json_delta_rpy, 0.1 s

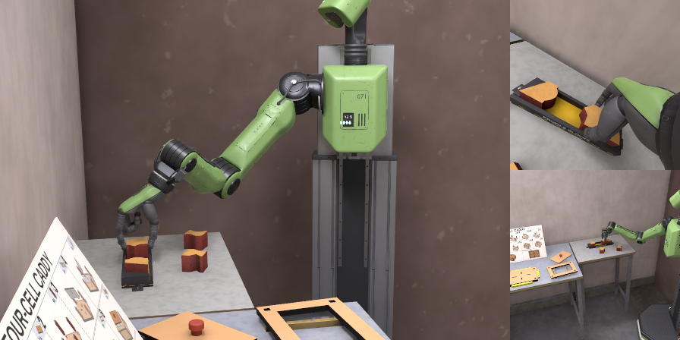R 583 -486 50, 10 3 -99, 33 -94 0, 27, tips 15 17 124, 15 75 125, 6 45 63, -10 43 56. Base. Camera 1963 15 474, -97 -16 -17, -16 99 -1

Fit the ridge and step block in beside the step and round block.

{"arm": {"position": {"x": -0.6, "y": -0.9, "z": -1.8}, "grip": 0.13}}
